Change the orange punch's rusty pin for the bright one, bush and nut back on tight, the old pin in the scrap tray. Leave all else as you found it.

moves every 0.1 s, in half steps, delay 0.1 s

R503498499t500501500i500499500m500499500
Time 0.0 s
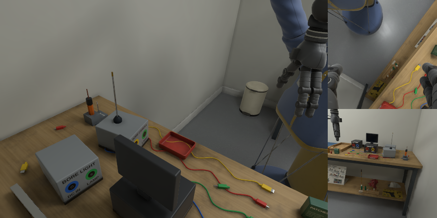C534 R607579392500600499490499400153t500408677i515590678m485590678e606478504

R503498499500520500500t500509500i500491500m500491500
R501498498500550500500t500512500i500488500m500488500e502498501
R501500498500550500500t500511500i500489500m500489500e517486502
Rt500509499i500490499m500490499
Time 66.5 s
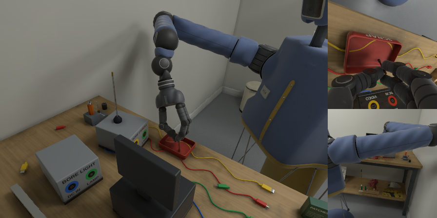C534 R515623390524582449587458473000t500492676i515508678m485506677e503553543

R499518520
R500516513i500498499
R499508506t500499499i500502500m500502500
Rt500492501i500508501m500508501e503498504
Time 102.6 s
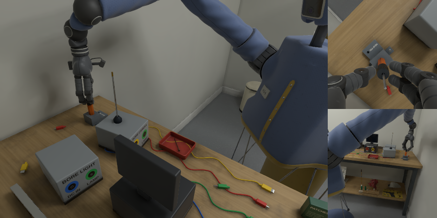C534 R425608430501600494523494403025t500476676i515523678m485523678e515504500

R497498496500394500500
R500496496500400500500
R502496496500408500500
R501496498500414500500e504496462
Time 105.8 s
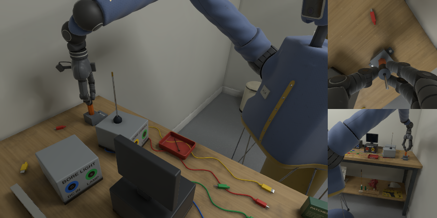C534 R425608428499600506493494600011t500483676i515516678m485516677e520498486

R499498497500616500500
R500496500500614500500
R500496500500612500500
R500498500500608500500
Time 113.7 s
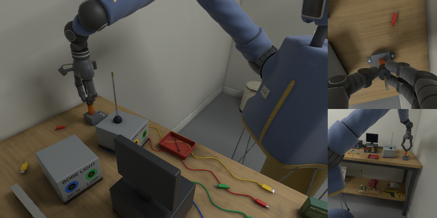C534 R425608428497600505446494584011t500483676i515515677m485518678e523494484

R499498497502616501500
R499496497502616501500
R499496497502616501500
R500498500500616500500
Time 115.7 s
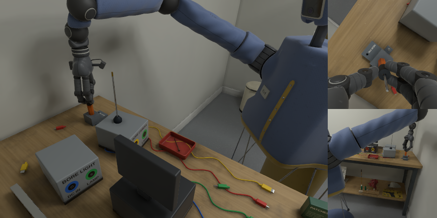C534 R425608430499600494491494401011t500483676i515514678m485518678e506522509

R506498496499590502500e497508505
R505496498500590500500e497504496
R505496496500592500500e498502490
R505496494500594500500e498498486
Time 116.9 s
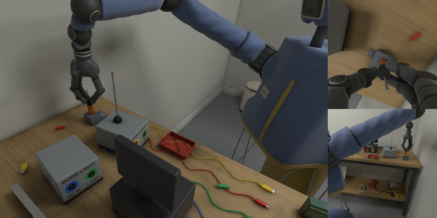C534 R426608429494600501403494522011t500483676i515514678m485518678e507519506

hold
Rt500504499i500498499m500496499
Rt500500499i500500499m500499500
Rt500499500i500502500m500502500
Rt500498500i500502500m500502500
Rt500499500
hold
R502498501500474500500t500497500i500504500m500504500e506488496
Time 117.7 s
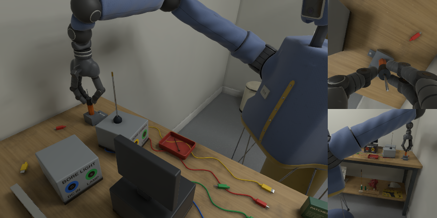C534 R426608429494600501403494522017t500480676i515517678m485521678e507519506

R502498501500432500500i500505500
R502494501500406500500m500502500e511480505
R501496503500402500500t500498500i500504500m500499500
R501498503500402500500i500502500e510484498
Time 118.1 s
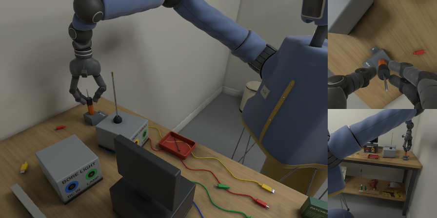C534 R425608429494600498405494471023t500477676i515521678m485524678e509515507

R502500501500402500500m500499500
R500496500500404500500t500499500e509482487
R500494500500402500500
R500496500500402500500e508482475
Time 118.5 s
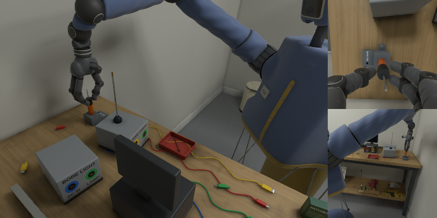C534 R425608430497600495450494414025t500476677i515523678m485523678e512510506

R498498499500402500500
R498498499500402500500e511478461
R498496499500398500500
R500494496500396500500
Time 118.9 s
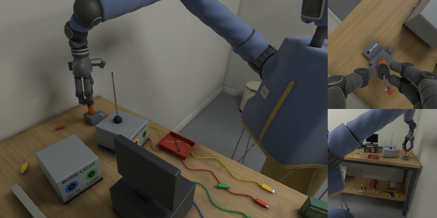C534 R424608430501600494521494402025t500476677i515523678m485523678e515504501

R500498496500396500500e513478444
R499498497500400500500
R501496498500406500500
R502496496500412500500e505496460
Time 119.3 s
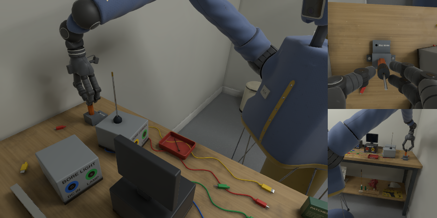C534 R424608429505600496583494445025t500476677i515523678m485523678e519498490

R502496496500414500500e495508470
R500498496500414500500e492512476
R503498495500414500500e491512478
R505498496500412500500e493512478
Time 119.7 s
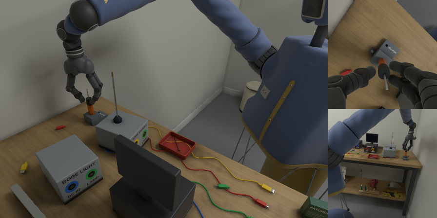C534 R424608429506600500600494507025t500476677i515523678m485523678e521497484

R505498496500410500500e497508480
R505496496500408500500e498506483
R505496496502406501500e498504486
R505498496502406501500e499502488
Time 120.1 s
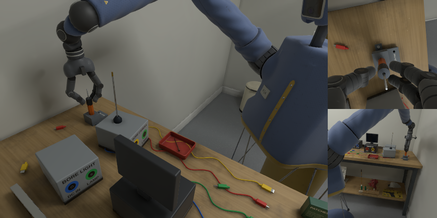C534 R424608428504600504573494568025t500476677i515523678m485523678e521497481

R506498496500402500500e501500494
R505496498500400500500e503498499
R504496500500398500500e504496502
R505496498500398500500e504494506
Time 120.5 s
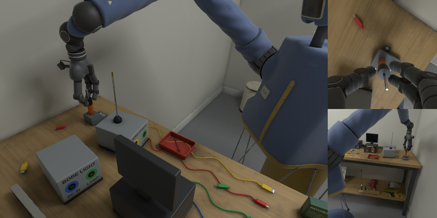C534 R425608428500600506508494600025t500476677i515523678m485523678e523495480

R505496498500398500500t500502499i500498499m500498499e503494511
R506496501501400498500t500507497i500494498m500494498e503496513
R506498501500412500500t500504500i500495500m500495500e501496512
R503498499500448500500
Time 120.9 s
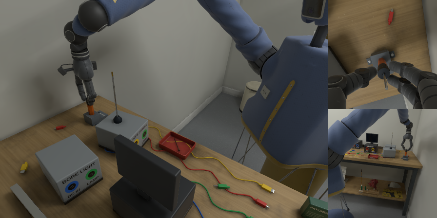C534 R425608428496600505437494578018t500479675i515520677m485520677e525492483

Rt500496502i500498501m500498501
Ri500496501m500496501
Ri500495500m500495500
R504496497500500500500i500495500m500500499
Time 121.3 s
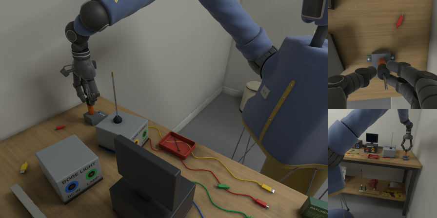C534 R425608428495600504427494568017t500477677i515516678m485517679e525491484

Rt500502499i500498499m500497499
Rt500509497i500494497m500493497
Rt500516494i500490495m500488496
Rt500513495
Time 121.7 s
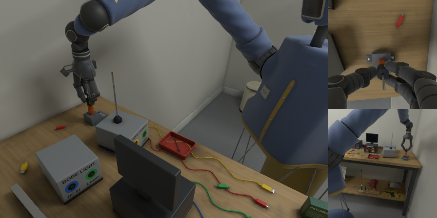C534 R425608428495600504427494568012t500479676i515513677m485515678e525491484

R503496499t500510496i500492497
Rt500509497
hold
hold
R502496496500548500500t500512496i500491497m500489496
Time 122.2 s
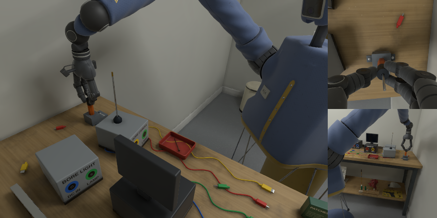C534 R425608428495600504427494568011t500480676i515512677m485514678e525491484

R500496496500598500500t500517493i500487495m500485494
R499498497500616500500t500520491i500486494m500483493
R499498497500614500500t500522490i500484493m500481492
R499498497502614501500t500525488i500482491m500479490
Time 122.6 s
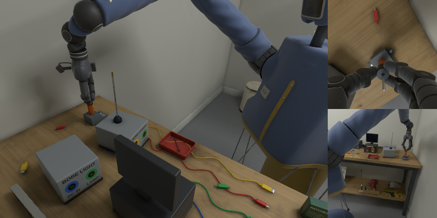C534 R425608428499600505486495599010t500481676i515512677m485514678e521497485

R499496497502616501500i500481491m500478490
R499496497502612501500
R500498500500612500500t500525487
R500498500500608500500
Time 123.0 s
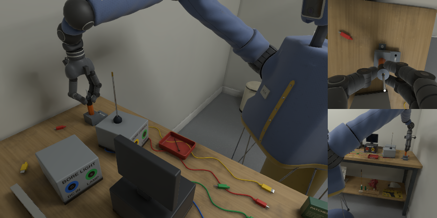C534 R424608428504600504566494575009t500481675i515512677m485514677e514506487

R499498502502604501500
R499498502502602501500
R502496501500598500500
R504496502500594500500e484530523
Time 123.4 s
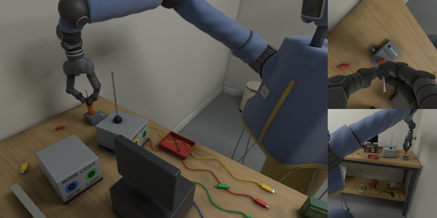C534 R424608429506600500600494507009t500482675i515512677m485514677e509514493

R504496502500596500500e488522523
R504496500500594500500e493518523
R504496502502586501500e502504519
R504496500502576501500e510484507
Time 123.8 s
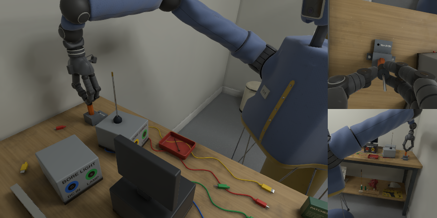C534 R424608429505600496580494440009t500482675i515512677m485514677e507518500

R504496500500572500500e515474506
R504496502499572502500e515474506
R504496502499572502500t500524488m500477489e510482507
R504496500500574500500e505492507
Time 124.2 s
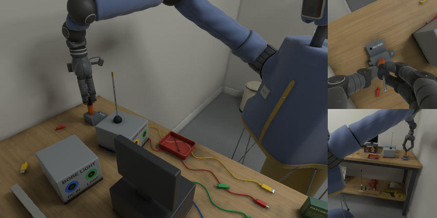C534 R424608430502600494537494407009t500482675i515512677m485514678e510513502

R504496500500572500500
R504496500500572500500e495510513
R504496500502572501500e501500503
R505496498502572501500
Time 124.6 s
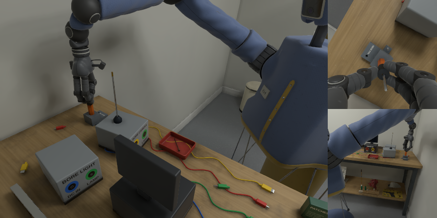C534 R425608430499600494485494401009t500482675i515512677m485514678e511511506

R505496498500572500500e500502500
R505496498500572500500e501498498
R505496498502558501500
R503496499500540500500i500484492m500474487
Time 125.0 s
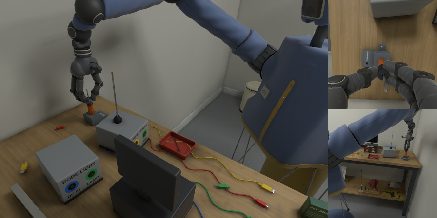C534 R425608429496600495438494422008t500482675i515509676m485516678e512510507

R502496501500528500500i500486494m500472487
R502496501500524500500e499502493
R502496501500524500500e504494488
R502496501500526500500e504492488
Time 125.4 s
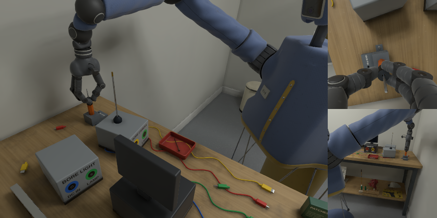C534 R425608429495600496423494436006t500483674i515506676m485516678e511511507

R502496501500542500500t500524489i500490495m500471486
R503496499502560501500i500493496e494508490
R502496501500554500500e499498484
R503496499500538500500i500501501m500469485
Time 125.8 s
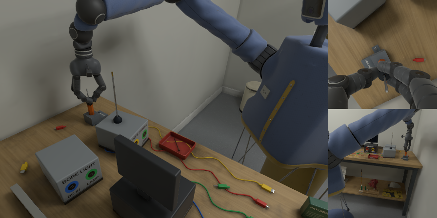C534 R426608429494600498406494465002t500483675i515499672m485517678e512510506

R502496501500528500500i500504502m500469484e497504489
R503498499500488500500
Ri500506503m500467483
hold
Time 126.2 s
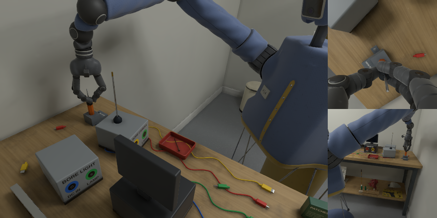C534 R426608429494600498405493469002t500484675i515499672m485517679e513509505

R501498498
hold
Rt500512495i500502502m500482493
Rt500501500i500501500m500499500
Rt500499500i500502500m500501500
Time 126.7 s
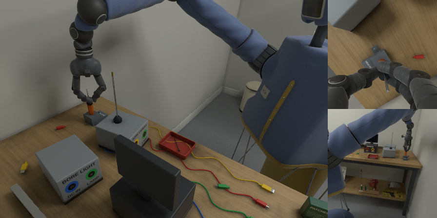C534 R426608429494600498405493468002t500483675i515499672m485518679e513508505

Rt500498499i500504500m500502499
Rt500497499i500506501m500503499
Rt500493500i500516504m500505499
Rt500492501i500525507m500505499
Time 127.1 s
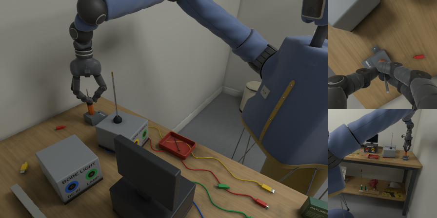C534 R426608429494600498405494469008t500480675i515499670m485521679e513509505

Rt500496502i500529508
Ri500530507
Ri500511503m500499500
R504490497t500490500i500509500m500509500
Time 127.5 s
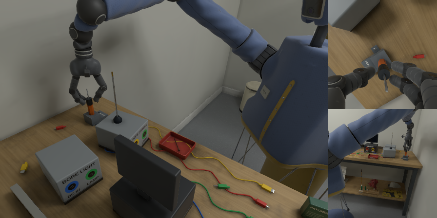C534 R426608429494600498405494469031t500475676i515530678m485525678e513509505

R504478497t500488500m500510500
R504460497t500491500i500503499m500508500
R503444499t500490500i500507500m500510500
R501428498m500507500e525460468
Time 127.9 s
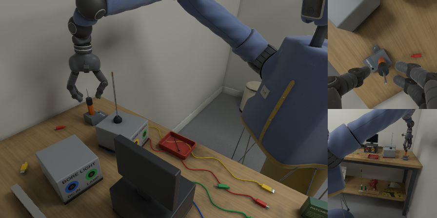C534 R426603429494600498405494469048t500464677i515535678m485534678e514507504

R501412498e533448458
R509404505t500498500e532454469
R518412518e531460489
R527428534e542452506
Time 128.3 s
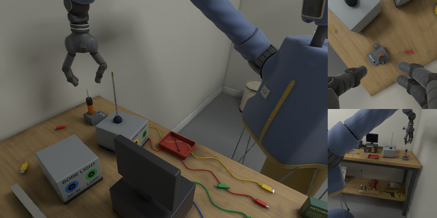C534 R427584430494600498405493469060t500458676i515540678m485540678e521496499

R536446548e543454529
R537468546e529474540
R527480534
R517490515
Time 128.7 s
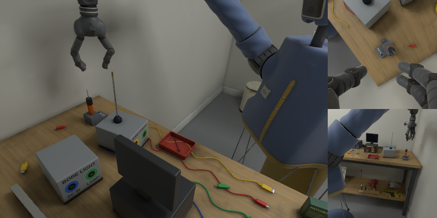C534 R433574439494600497405493469060t500458677i515540678m485540678e530487506

hold
hold
hold
hold
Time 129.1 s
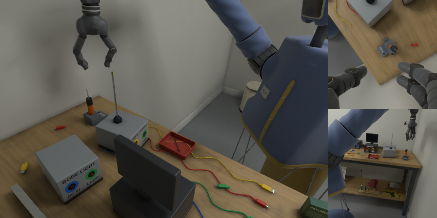C534 R435574441494600498405494469060t500458677i515540678m485540678e532486508

hold
hold
hold
hold
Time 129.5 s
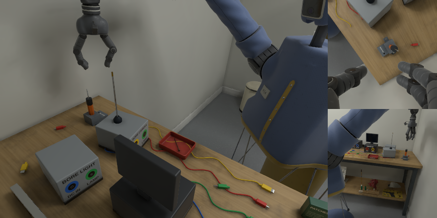C534 R435574441494600498405494469060t500458677i515540678m485540678e532486508

hold
hold
hold
hold
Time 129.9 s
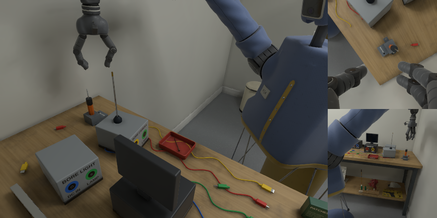C534 R435574441494600498405494469060t500458677i515540678m485540678e532486508

done
